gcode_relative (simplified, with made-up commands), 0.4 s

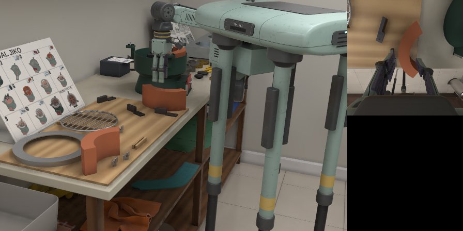R 488 119 145, 0 -1 -100, 58 -81 1, 53. Base. Camera -934 1023 606, 78 -53 -35, -55 -83 3

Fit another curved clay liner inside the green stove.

G91 G1 X-0.9 Y0.6 Z-2.1 A0.2 B-0.1 C0.1 S52.7
